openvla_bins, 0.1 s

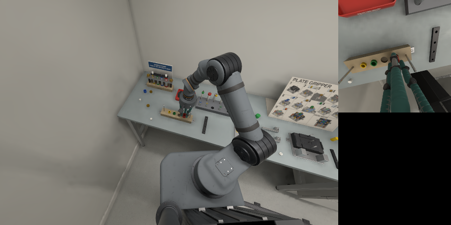R 110 12 898, 0 54 84, 98 -18 12, 27. Camera 826, 0 -54 -84

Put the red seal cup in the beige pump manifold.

128 129 129 128 128 128 35
